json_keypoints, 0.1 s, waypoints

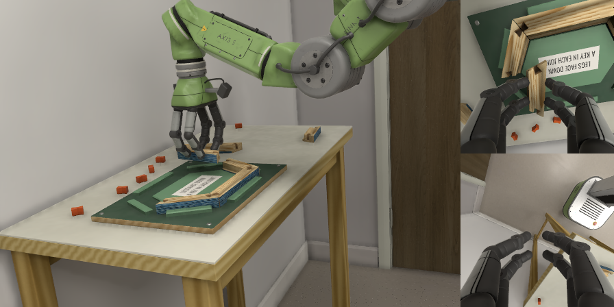R 300 -510 111, 0 0 -100, -47 88 0, 17, tips 18 -17 147, 18 16 147, -18 16 146, -18 -17 147. L 461 123 68, 0 -1 -100, 22 97 -1, 23, tips 18 19 146, 18 -20 146, -18 -20 146, -18 19 146. Base. Camera -62 1024 326, 44 -86 -25, -90 -43 -9
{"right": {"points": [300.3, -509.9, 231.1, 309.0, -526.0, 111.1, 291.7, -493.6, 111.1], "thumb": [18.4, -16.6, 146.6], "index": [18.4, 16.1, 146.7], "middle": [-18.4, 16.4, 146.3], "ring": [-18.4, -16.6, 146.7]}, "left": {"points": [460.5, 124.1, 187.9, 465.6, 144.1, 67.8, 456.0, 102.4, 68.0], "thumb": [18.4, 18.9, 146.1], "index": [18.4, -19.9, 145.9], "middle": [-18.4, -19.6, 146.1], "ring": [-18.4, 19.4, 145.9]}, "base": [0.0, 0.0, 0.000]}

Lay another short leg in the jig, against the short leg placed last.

{"right": {"points": [301.0, -509.7, 231.0, 309.2, -525.9, 111.0, 291.9, -493.6, 111.0], "thumb": [18.4, -16.9, 147.0], "index": [18.4, 16.4, 146.8], "middle": [-18.4, 17.0, 146.9], "ring": [-18.4, -16.6, 147.0]}, "left": {"points": [469.2, 228.5, 187.7, 473.9, 242.3, 67.8, 465.1, 216.1, 67.6], "thumb": [18.4, 13.1, 144.4], "index": [18.4, -12.1, 143.5], "middle": [-18.4, -11.9, 144.0], "ring": [-18.4, 13.2, 143.9]}, "base": [0.3, 0.5, 0.000]}
